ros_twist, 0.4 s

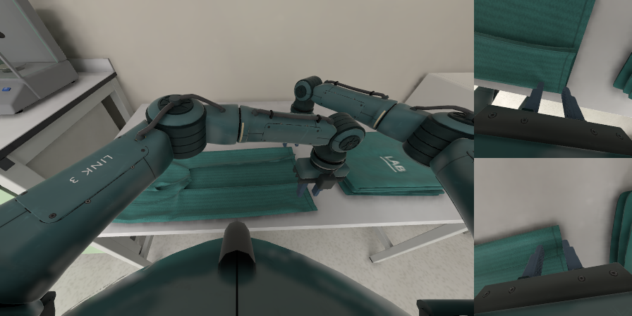R 583 -209 61, 0 0 -100, 5 -100 0, 36. L 361 -204 66, -1 0 -100, 6 -100 0, 36. Base. Head 0 46. Camera 110 0 463, 70 0 -72, 0 -100 0

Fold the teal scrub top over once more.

right_twist: {linear: {x: -0.005, y: 0.008, z: -0.013}, angular: {x: 0.00, y: 0.00, z: -0.04}}
right_gripper: {position: 0.036}
left_twist: {linear: {x: 0.002, y: -0.011, z: -0.028}, angular: {x: 0.01, y: 0.00, z: -0.03}}
left_gripper: {position: 0.036}
cmd_vel: {linear: {x: 0.000, y: 0.000}, angular: {z: 0.000}}
head: {pan: 0.00, tilt: 0.00}
